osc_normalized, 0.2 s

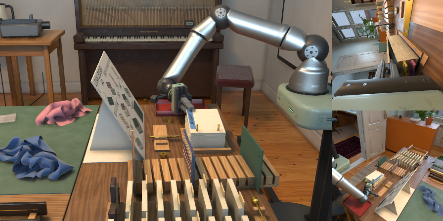R 527 145 88, -33 94 -12, 0 -12 -99, 13. Base. Camera 689 1434 575, -5 -93 -35, -100 6 1

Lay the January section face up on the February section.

[0.000, -0.026, -0.002, 0.000, 0.000, 0.000, 0.65, 0.000, 0.000, 0.000]
